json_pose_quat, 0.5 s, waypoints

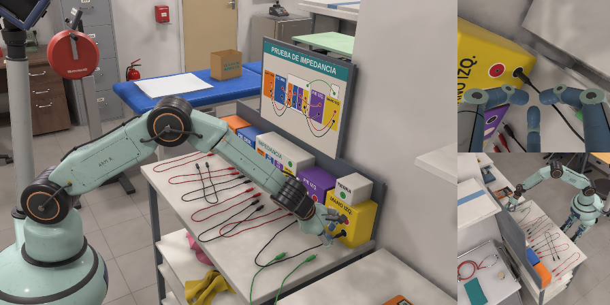R 656 -309 924, 65 -1 -76, -76 -3 -65, 16, tips 0 -16 132, 14 8 132, -14 8 133. Camera -59 -963 1677, 44 77 -47, 87 -49 1
{"arm": {"position": [0.656, -0.309, 0.924], "rotation": [0.238, -0.670, 0.656, -0.253], "gripper": 0.016, "thumb": [0.000, -0.016, 0.132], "index": [0.014, 0.008, 0.132], "middle": [-0.014, 0.008, 0.133]}}

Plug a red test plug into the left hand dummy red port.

{"arm": {"position": [0.655, -0.283, 0.927], "rotation": [0.233, -0.678, 0.653, -0.245], "gripper": 0.009, "thumb": [0.000, -0.012, 0.132], "index": [0.010, 0.006, 0.132], "middle": [-0.010, 0.006, 0.133]}}
